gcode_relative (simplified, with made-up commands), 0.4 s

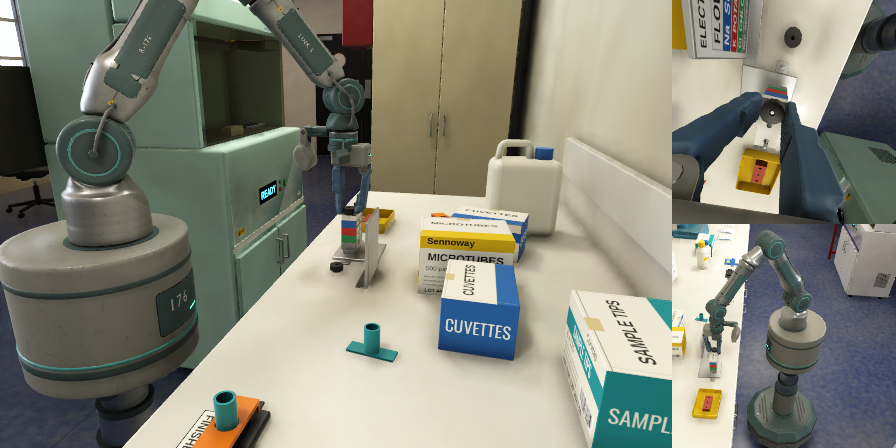R 459 239 117, 0 0 -100, -99 14 0, 28. Camera 626 -776 399, -17 94 -30, 98 18 -1

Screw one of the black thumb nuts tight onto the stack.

G91 G1 X5.4 Y8.4 Z-0.1 A0.2 B0.3 C-43.2 S19.4
